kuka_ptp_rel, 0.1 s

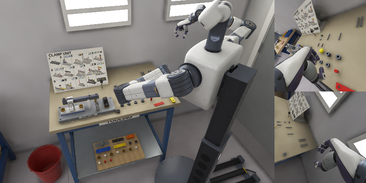R joints 74 93 -56 121 87 -70 20, 450 -401 386, 0 -1 -100, 99 17 0, 36, tips 15 21 124, 24 72 125, 6 72 125, -10 40 66, -22 39 59. L joints 58 15 -92 113 23 -107 110, 427 -11 115, 0 0 -100, -95 -31 0, 16, tips 17 -26 106, 17 -69 107, 6 -43 74, -10 -40 66, -21 -39 59. Torso joints 835. Base. Camera -261 879 1015, 51 -58 -63, -74 -67 2

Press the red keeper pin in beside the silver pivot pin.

R: PTP_REL {A1 -0.07, A2 0.02, A3 -0.08, A4 0.09, A5 -0.10, A6 0.13, A7 0.08}
R: GRIP(35.7)
L: PTP_REL {A1 -1.12, A2 -1.05, A3 -1.51, A4 -1.95, A5 -1.44, A6 1.64, A7 0.23}
L: GRIP(15.3)
SET_torso({t1 0.9})
